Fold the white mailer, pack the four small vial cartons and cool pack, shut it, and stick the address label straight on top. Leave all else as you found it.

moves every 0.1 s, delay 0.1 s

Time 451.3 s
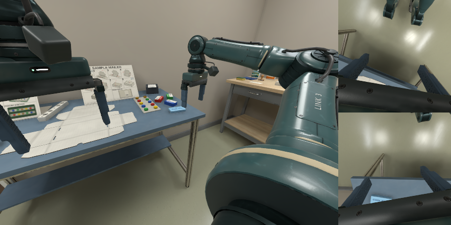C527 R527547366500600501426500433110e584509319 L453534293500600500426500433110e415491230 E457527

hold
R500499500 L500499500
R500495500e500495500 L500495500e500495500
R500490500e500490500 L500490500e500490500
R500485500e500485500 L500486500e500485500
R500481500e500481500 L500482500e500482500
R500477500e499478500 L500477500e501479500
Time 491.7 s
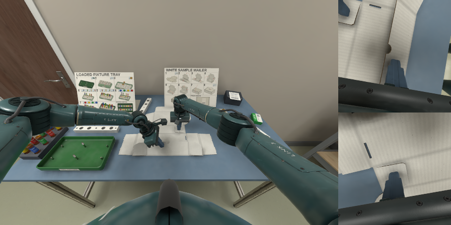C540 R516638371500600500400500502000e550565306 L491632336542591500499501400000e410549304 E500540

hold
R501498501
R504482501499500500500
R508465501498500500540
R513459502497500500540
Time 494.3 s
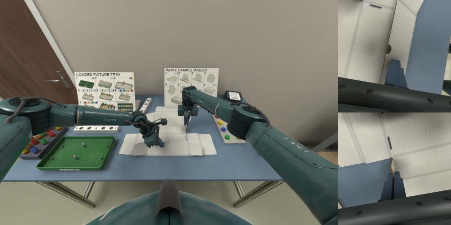C540 R527628372501600498400501501002e565561307 L491632336543590500499501400000e410549304 E500540

R500499495516500500500
R500499494519500500500
R500499493520499500500
R500500491519499500500
R500500490519500500500
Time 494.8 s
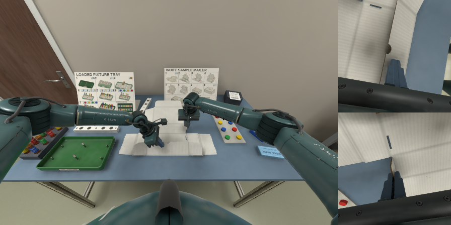C540 R527626368501595530400500501002e584563302 L491632336543590500499501400000e410549304 E500540

R500501490519500500500
R500503490519499500500
R499504490518499500500
R499506489518500500500
R499508489517500500500
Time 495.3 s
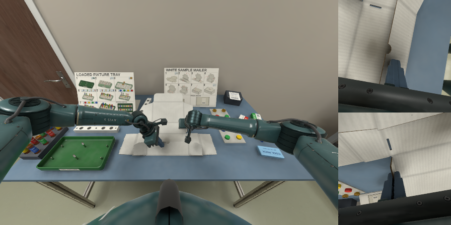C540 R527625364501578563400500502002e593568296 L491632336543591500499501400000e410549304 E500540

R499511487511499500500e505509493
R499515485e500488505
R500521481493499500500e498482509
R500526479485499500500e498491505
R500530479479499500500e498497502
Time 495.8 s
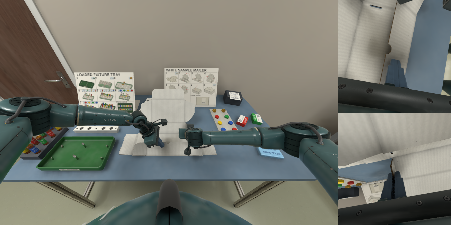C540 R527627358502568573400500502002e594564297 L491632336543590500499501400000e410549304 E500540

R500534481476499500500
R501538482475499499500
R500530493479499500500
R500526497481499500500
R501525499483500500500
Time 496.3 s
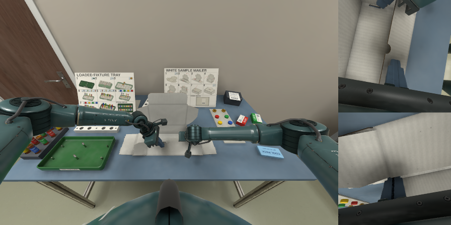C540 R527637352501587549400500501003e591564299 L491633336543590501499501400000e410549304 E500540

R501519499488500500500
R502518499
hold
hold
R502518502496499499500 L497497487499499508500
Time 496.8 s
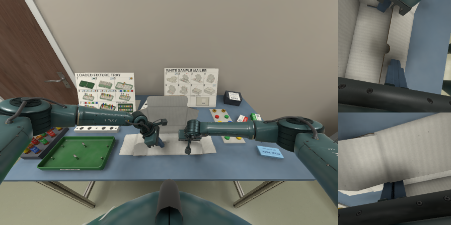C540 R526639352500591541400499501003e590563300 L491633337543590501499501400000e410549304 E500540

R502519504496498499500 L493489473499498515500
L485490465499498514500
L476497465499499508500
L464505474e475490486
L455511486499500501500e467498480
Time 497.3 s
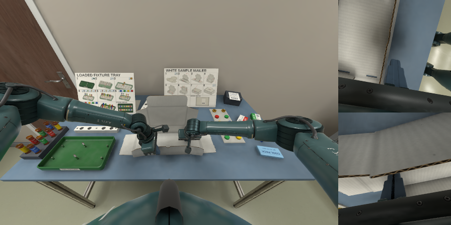C540 R526639352499592540400500499003e590563300 L483629321527596501501501400000e405538302 E500540

L451513496e460511473
L450514502e462513471
L459511511e475506479
L472508520499500501519e488503489
L492504525e503502503
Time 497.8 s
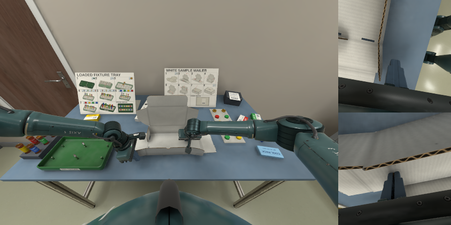C540 R527639352500592540400500499003e590563300 L459634320526596501501501400000e389541291 E500540

L510502526499500500540
L523502521500500500540
L528502515500500500536
L522501509
L509501504
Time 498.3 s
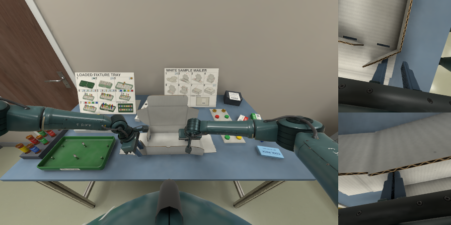C540 R527638353500592540400500500003e590563300 L466635330526597500501500400040e398543298 E500540

hold
L502502503500500500503
L509502504
L516502505500500500491
L516501505
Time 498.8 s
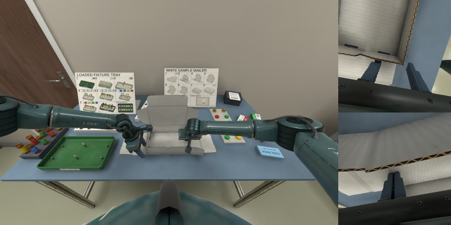C540 R527638353500592540400500500003e590563300 L469635330525597501501501400056e401543300 E500540

L511502503499500500483
L509502501
L508502499499500500489
L509501498
L508502497500500499490
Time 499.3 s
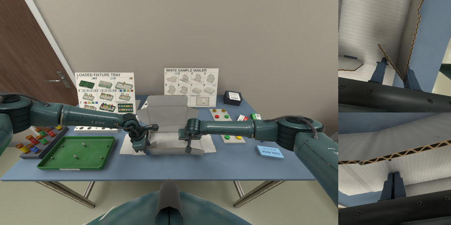C540 R527638353500592540400500500003e590563300 L475634330525597501502500400028e404544302 E500540

L507502497500500499472
L506502497
hold
L503502498499501500500
hold
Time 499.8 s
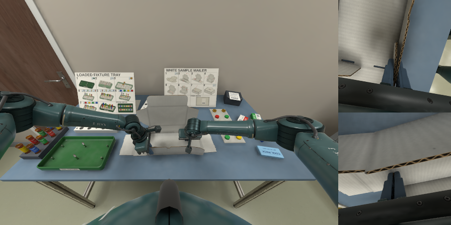C540 R527638353500592539400500499002e590563300 L477634329526597502503501400007e405543302 E500540

L502501500499502500533
L498495503
L492485508499501501500
L486472508499500507500e499476499
L483463505499501513469
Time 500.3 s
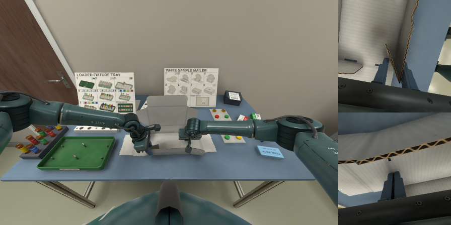C540 R527639353500592539400500499002e590563300 L475630330524597501502501400036e403538301 E500540

L482468505499505513500
L482482506500510509500
L482493507500515505500
L483498507500517502500
L484500508501518501500
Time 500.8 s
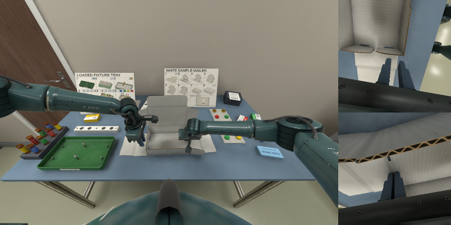C540 R527639353500592539400500499002e590563300 L466618331508600500484501401008e402531300 E500540

L483502509501518501500
L483502508500518501500
L483502508500518501500
L484502508501518501500
L483502508501518501500
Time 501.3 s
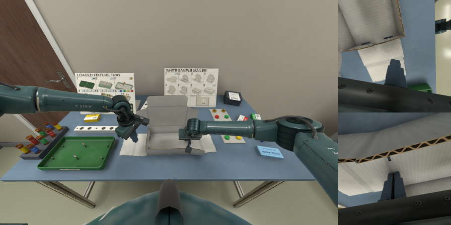C540 R527639353500592539400500499002e590563300 L456617334506600499452502412000e397532297 E500540

L483501508500518501500
L483501508500518501500
L484502509501518501500e496497496
L484503508501518502500e497498497
L484502508500518502500
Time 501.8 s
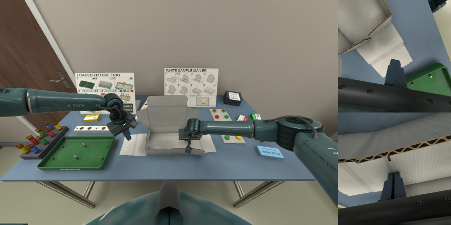C540 R527638353500592539400500499002e590563300 L447617338504600499425503434000e394532294 E500540

L484502508500518501500
L486503507500518501500
L487504507501518501500
L487504507501518501500
L487504507501518501500
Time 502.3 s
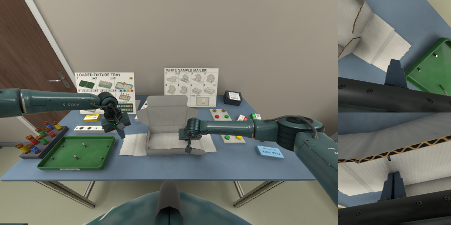C540 R527638353500592539400500499002e590563300 L439618340502600499407501463000e391533292 E500540

L489505506500518501500
L489506506500517501500
L489507507500516501500
L488509507500514501500
L486515507500508500500
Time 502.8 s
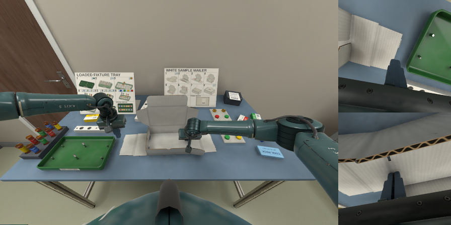C540 R527638353500592539400500499002e590563300 L433620342500600500400500494000e389535291 E500540

L485522507e500508501
L491528506500500500500e503508503
L497531504
L500532502
L500530503
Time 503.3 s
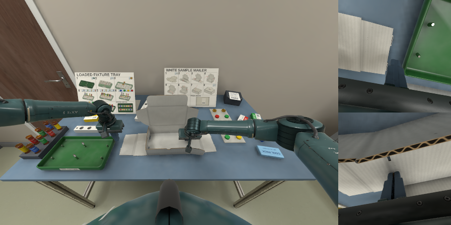C540 R527638353500592539400500499002e590562300 L428632344500600500400500499000e391541292 E500540

L500525502
L500517502
L500509502
hold
hold
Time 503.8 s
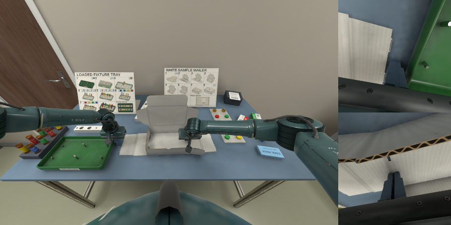C540 R527638353500592539400500499002e590563301 L428641344500600500400500498000e393545294 E500540

L508503501
L514502500500498500500
L513502500
L508500501
L508496501
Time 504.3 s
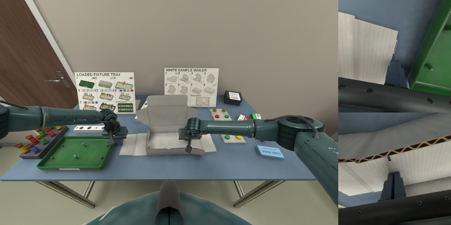C540 R527638353500592539400500499002e591563300 L430641344499600501400499496000e394544295 E500540

R501519500 L509490501
L512482502
L516477502
L520476502
L520480502
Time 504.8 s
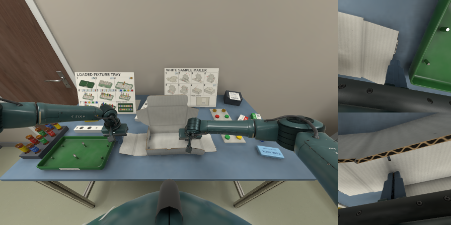C540 R527638353500592539400500499002e591563300 L433632344498600501400498496000e393540294 E500540

L506493502
L488507501e495500496
L480516501e493503494
L483520502e495508497
L490525502
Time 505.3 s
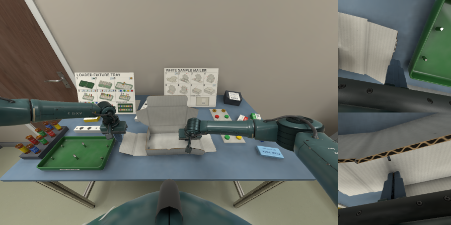C540 R527638353499592539400500499002e590563300 L430632344500600501400500497000e391540293 E500540

L497527502
L501518502
hold
L500502502
L500502502
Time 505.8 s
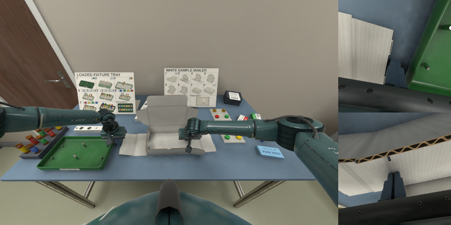C540 R527638353499592539400500499002e590563300 L429640344500600501400500497000e393544294 E500540

L501502502
L508502501499500500500
L514502500499500499500
L513498500499500493500
L512493501499500485500
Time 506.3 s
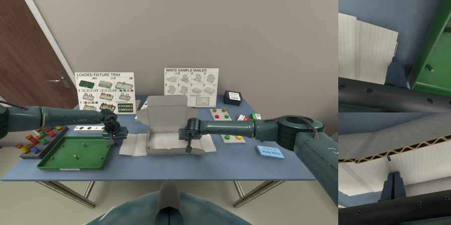C540 R527638353500592539400500499002e590563300 L432640343503600500400503496000e393544294 E500540

L513490501500500481500
L515488502501501481500
L518486502500501485500
L520485502500501490500
L520486502499501500500
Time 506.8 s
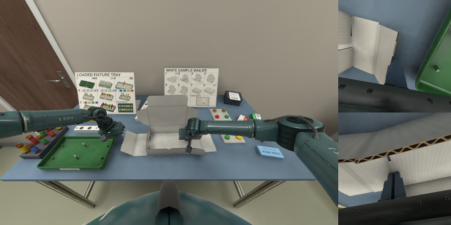C540 R527638353500592539400500499002e590563300 L438632343530595501405530496000e386546287 E500540

L516487502499500511500
R501516500497500500500 L515485502499500516500
R501512500 L515483502499500517513e523476520
R501508500496500499500 L516479502499500515500
R501505500 L517475502500500511531
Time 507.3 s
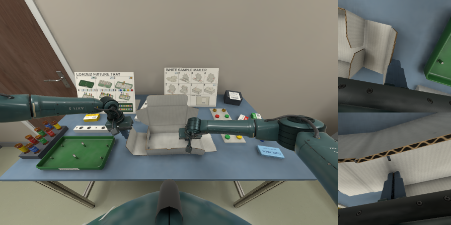C540 R527637352499592539400500499002e591562300 L446621343506600500400506496007e395534295 E500540

R500501501496500499500 L521475503503500506500
R500499500496500500500 L525478504506500503532
R500499500 L529485505509500501500
R499500500500500500500 L532492506510500500528
L532500505511500500500
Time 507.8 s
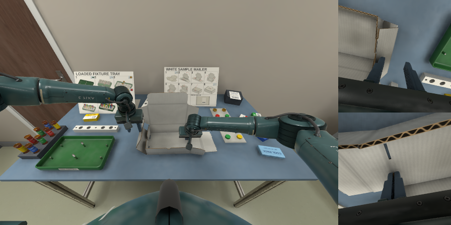C540 R527636352500594534400500499002e590561300 L459611345499599513400500496052e403527299 E500540

L531508506512500500520
L527517506513500501500
L521521506514500501500
L512515503509500500500
L505506501
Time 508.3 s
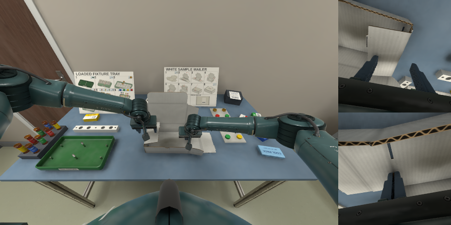C540 R527636352500594534400500499002e590561300 L472617348498594534400500496072e412530304 E500540

hold
hold
L498510508506503500500
L498519514512505500496
L498525512514504500500
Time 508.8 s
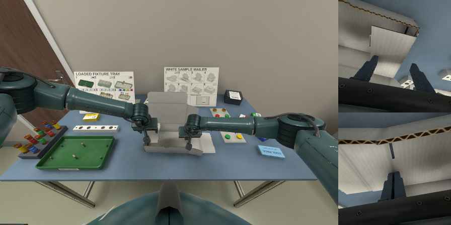C540 R527636352499594534400500499002e590561300 L472621351500591542400500500070e412533305 E500540

L499526508514502500465
L499527503509500500500
L498525501503500500460
L496518500
L495510499500500500490
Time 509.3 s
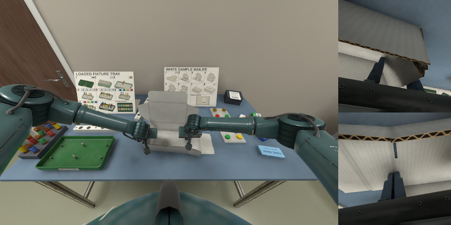C540 R527637352500594534400500500002e590561300 L471633353501584554400500502036e413542305 E500540

L494507499500500500490
L493505500500499501490
L495503500500499501490
L497501500500499501490
L498501500500499501490
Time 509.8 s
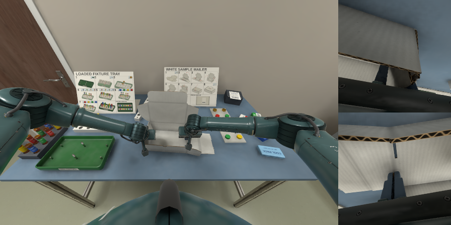C540 R527636352499594534400500499002e590561300 L469634353502584554400501502021e411543304 E500540

L500500501500499502490
L500500501500499502491
R500500500 L500500501500499501492
L500500501500499501492
L500500501500499501493
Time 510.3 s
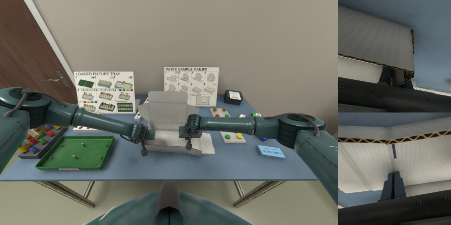C540 R527636352500594535400500500002e590561300 L469635353502584554400501503012e411543304 E500540

L501500501500499501494
L501500501501498501494
L501499501501498501495
hold
L500501502500498500505
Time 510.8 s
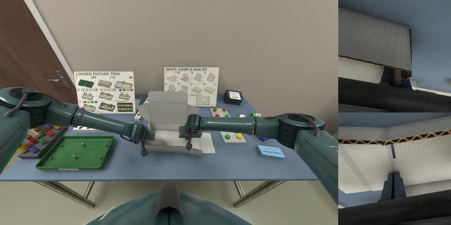C540 R527636352500594535400500500002e590561300 L469635352502584554400500503009e411543304 E500540

L500504501
L499509501
L498513500501498501505
L497518500500498501505
L496521499
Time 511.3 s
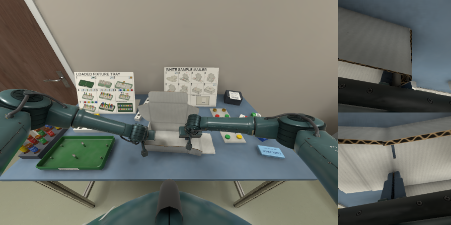C540 R527637353500594535400500500002e590561300 L469636353503584554400501503010e411544305 E500540

L496523498
L496523498
hold
hold
hold
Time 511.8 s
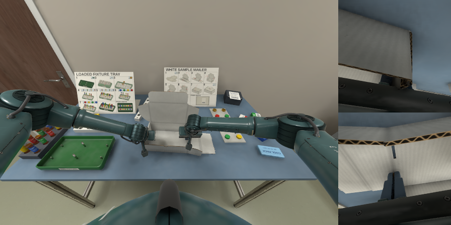C540 R527637353500594535400500500002e590561301 L468637353502585553400501503010e411545305 E500540

hold
hold
hold
hold
hold
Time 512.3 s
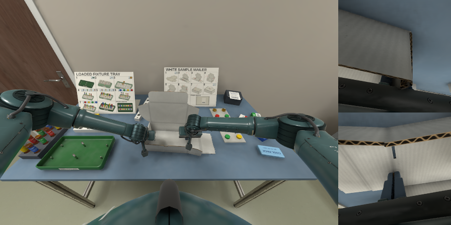C540 R527637353500594535400500500002e590561301 L468637353502585552400501502010e411545305 E500540

L493520500502499501507
L491519500
L495519500e499518498
L499519500e500522498
L497519500
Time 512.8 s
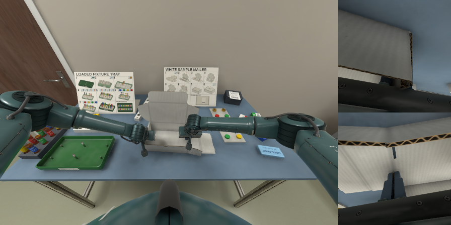C540 R527636353500594535400500500002e590561301 L469637353502585552400501502011e410546305 E500540

L494519500
hold
hold
hold
hold
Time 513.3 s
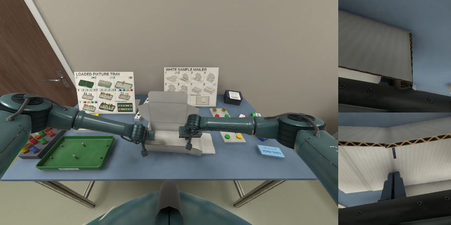C540 R527636353500594535400500500002e590561301 L468637353502586552400501502011e410547305 E500540

hold
hold
R498501501500499500518 L494514500503499501490
R498498501500500500500 L494511500
R499480499499502500500
R500460498499505500488
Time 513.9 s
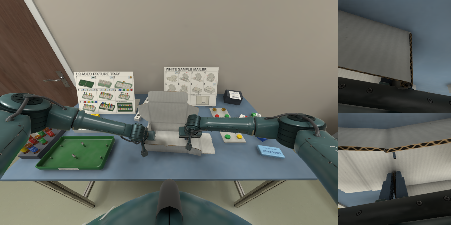C540 R527635352500594535400500500016e590559300 L468637352502586552400501502010e410546304 E500540

R502452493499505500500
R503458485497505500500
R507475470493503500500
R510491456489501500500
R512500450487501501500
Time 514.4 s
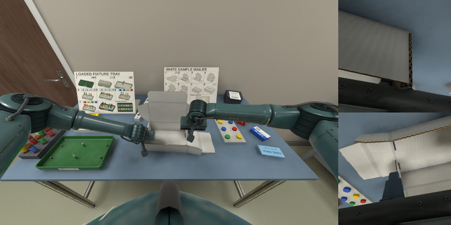C540 R529615341502596528400500507000e598551298 L468637353502586552400501501010e410547304 E500540

R511503450487500501500
R509512456488500500500
R506523467491500500500
R501534483
R499538499498500500500
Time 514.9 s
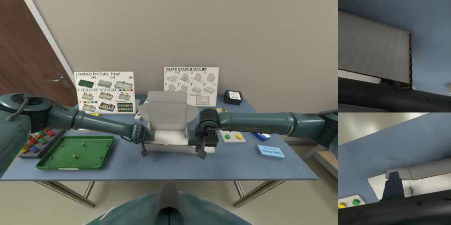C540 R534621319501599510400500508000e604555293 L468637353502586552400501501010e410547304 E500540

R503531514
R509519526
R507509534
R500503539
R487500537
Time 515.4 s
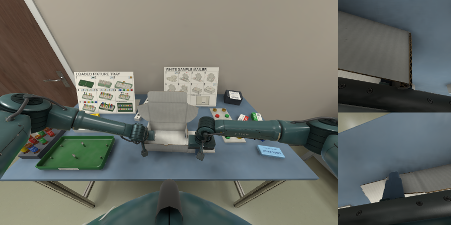C540 R536633330501600509400500508000e600559295 L468637353501586552400501501010e410547304 E500540

R475500532
R466501520
R462501508
R462501493
R466501482
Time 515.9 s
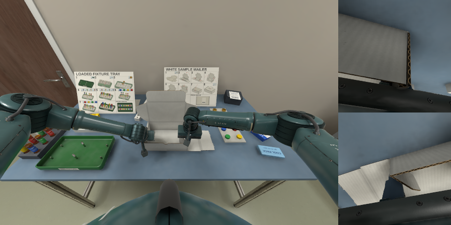C540 R521633341501600509400500508000e584561303 L468637353501586552400501501009e410546304 E500540

R480501486
R493501495
hold
hold
hold
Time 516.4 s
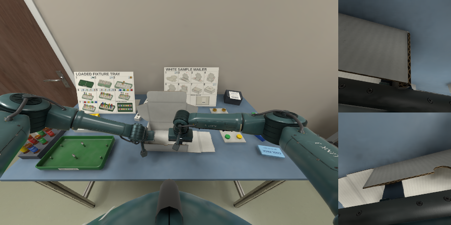C540 R514633336501600509400500508000e581561304 L468637352502586552400501503009e409546304 E500540

R500498500
R502481505
R507462510
R516459512
R527469510498500500500 L497510501
R538483508
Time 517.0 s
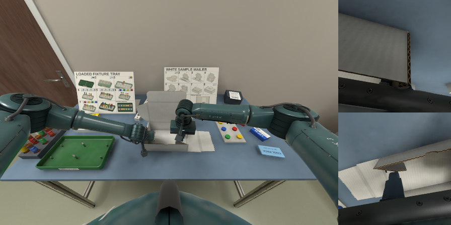C540 R519618340501600509400500508000e588553303 L468637353502586552400501502009e410546304 E500540

R546495506497500500500
R550500505497500500500
R550501505497500500500
R550502505497500500500
R550504505497500500500
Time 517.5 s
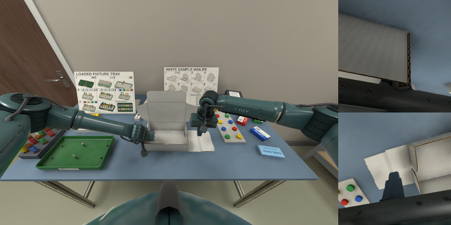C540 R545615342500600504400500508000e605551293 L468637352501586552400501502009e410546304 E500540

R546509504497500500500e520498483
R541514504497501500500e516500485
R531520503e510503490
R519524503
R510527502500500499500
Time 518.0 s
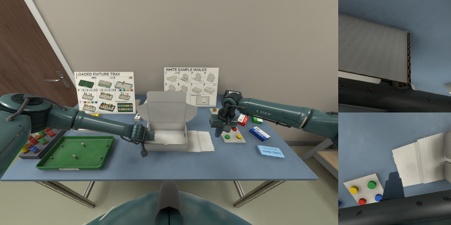C540 R566622343499600500400499508000e612552286 L468637352501586552400501502009e410546304 E500540

R503528501
R500530501
R500529501
R500523501
R499516501
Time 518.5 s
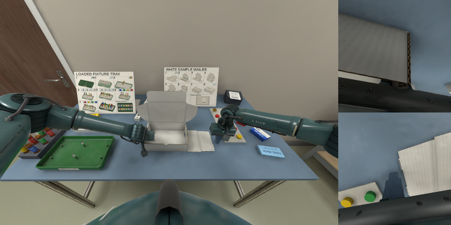C540 R568637344500600500400500508000e610558287 L468637352501586552400501502009e410546304 E500540

R499508501
hold
hold
R496504505500498500500 L498512501
R492503509500497500500 L498513501
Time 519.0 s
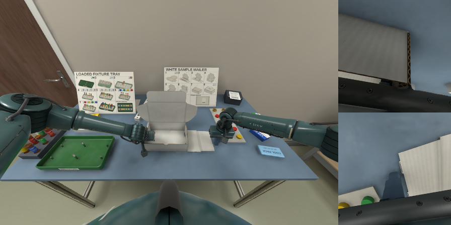C540 R568639344501600500400501507000e609559288 L468637353501586552400501502009e410547305 E500540

R488502513500497501500
R488502512500498501500
R492501508500499500500
R493500505
R493496504
